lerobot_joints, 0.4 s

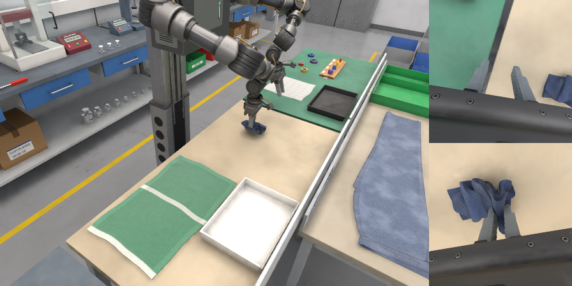R joints 73 -4 -117 91 -62 -17 1, 384 9 918, 0 3 -100, 7 -100 -3, 13. L joints 74 45 -114 126 -62 -50 -11, 407 287 976, 34 3 -94, 9 -100 0, 40. Torso joints 944. Base. Camera 848 -1076 1692, -42 67 -61, 84 55 3
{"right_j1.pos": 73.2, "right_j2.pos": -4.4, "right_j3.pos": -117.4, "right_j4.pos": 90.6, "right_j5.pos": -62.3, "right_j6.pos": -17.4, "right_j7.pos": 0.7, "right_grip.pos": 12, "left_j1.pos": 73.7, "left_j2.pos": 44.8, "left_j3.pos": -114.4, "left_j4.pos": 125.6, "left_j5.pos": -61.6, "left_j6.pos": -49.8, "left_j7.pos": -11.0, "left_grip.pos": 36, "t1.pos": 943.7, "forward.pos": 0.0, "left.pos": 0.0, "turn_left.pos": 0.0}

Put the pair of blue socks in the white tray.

{"right_j1.pos": 71.5, "right_j2.pos": -13.1, "right_j3.pos": -116.5, "right_j4.pos": 80.2, "right_j5.pos": -63.8, "right_j6.pos": -14.3, "right_j7.pos": 0.2, "right_grip.pos": 7, "left_j1.pos": 73.6, "left_j2.pos": 44.7, "left_j3.pos": -114.5, "left_j4.pos": 125.6, "left_j5.pos": -61.7, "left_j6.pos": -49.8, "left_j7.pos": -10.9, "left_grip.pos": 36, "t1.pos": 943.6, "forward.pos": 0.0, "left.pos": 0.0, "turn_left.pos": 0.0}
